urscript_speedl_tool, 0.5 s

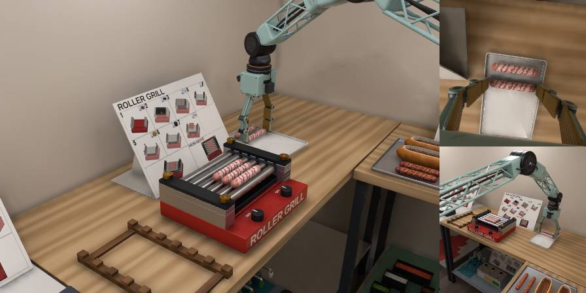R 147 659 1554, 0 100 0, 64 0 77, 136. Base. Camera 688, 1 42 91, 100 -1 0

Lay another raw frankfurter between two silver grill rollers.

speedl(in_tool([0.000, 0.000, 0.001, 0.00, 0.00, 0.00]), a=5)
rq_move(81)
set_base([0.000, 0.000, 0.000])
